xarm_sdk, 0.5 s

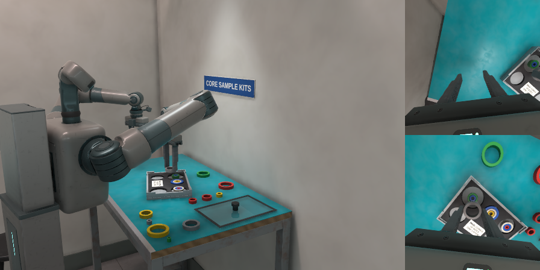R 558 97 77, -1 0 -100, -2 -100 0, 55. L 542 361 128, 0 0 -100, 26 -97 0, 64. Camera -435 -1243 612, 65 73 -22, 74 -67 -1
right.set_servo_cartesian([558.4, 97.3, 77.3, 179.8, 0.8, -1.1])
right.set_gripper_position(362)
left.set_servo_cartesian([541.7, 361.3, 127.8, -179.9, -0.2, 14.9])
left.set_gripper_position(426)

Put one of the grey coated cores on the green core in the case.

right.set_servo_cartesian([588.0, 100.3, 61.2, 179.8, -0.1, -1.1])
right.set_gripper_position(287)
left.set_servo_cartesian([541.5, 361.2, 127.6, -180.0, -0.2, 14.9])
